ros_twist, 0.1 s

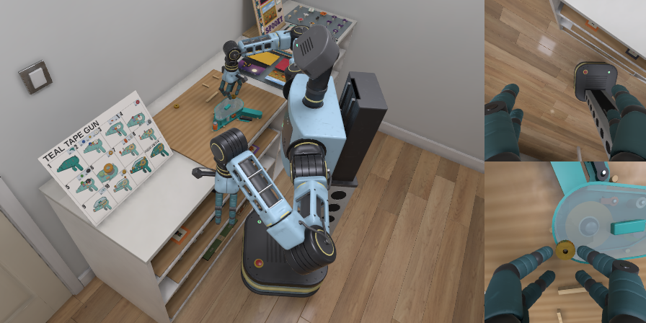R 337 -431 70, 0 1 -100, 61 80 0, 29, tips 18 -23 131, 19 22 131, -19 21 131, -19 -22 131. L 302 329 274, 0 0 -100, 0 -100 0, 112, tips 19 66 131, 19 -66 131, -19 -66 131, -19 66 131. Base. Camera 278 882 1064, -1 -66 -75, -100 -5 6

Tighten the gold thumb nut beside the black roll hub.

right_twist: {linear: {x: 0.004, y: 0.040, z: -0.002}, angular: {x: 0.01, y: -0.04, z: 2.06}}
right_gripper: {position: 0.029}
right_thumb: {thumb_x: 0.000, thumb_y: 0.000, thumb_z: 0.000}
right_index: {index_x: 0.000, index_y: 0.000, index_z: 0.000}
right_middle: {middle_x: 0.000, middle_y: 0.000, middle_z: 0.000}
right_ring: {ring_x: 0.000, ring_y: 0.000, ring_z: 0.000}
left_twist: {linear: {x: 0.000, y: 0.000, z: 0.000}, angular: {x: 0.00, y: 0.00, z: 0.00}}
left_gripper: {position: 0.112}
left_thumb: {thumb_x: 0.000, thumb_y: 0.000, thumb_z: 0.000}
left_index: {index_x: 0.000, index_y: 0.000, index_z: 0.000}
left_middle: {middle_x: 0.000, middle_y: 0.000, middle_z: 0.000}
left_ring: {ring_x: 0.000, ring_y: 0.000, ring_z: 0.000}
cmd_vel: {linear: {x: 0.000, y: 0.000}, angular: {z: 0.00}}
